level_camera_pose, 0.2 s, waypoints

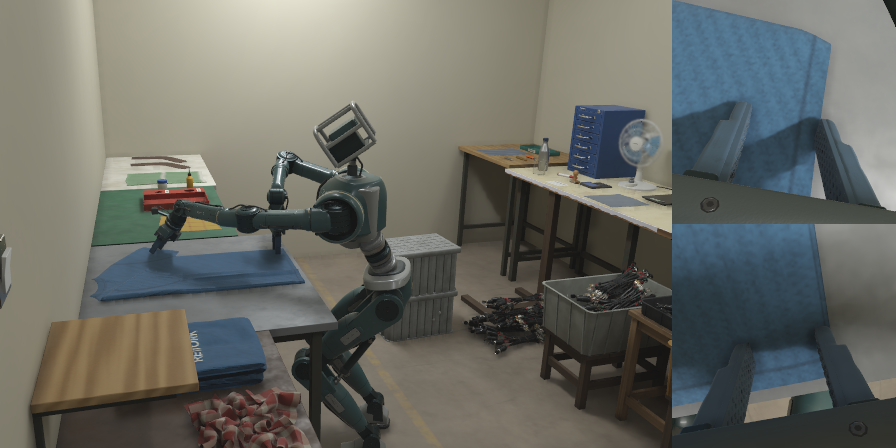R -212 825 2354, 0 100 -1, -28 1 96, 46. L -668 820 2320, -57 81 14, 26 2 97, 48. Base. Camera 1639, 1 29 96, 100 -2 0
R447706838500600499472501596046 L333705830443581514526502597048 B500500500

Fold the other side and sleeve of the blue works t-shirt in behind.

R447707838500600500472500596046 L332706830443581514526502597045
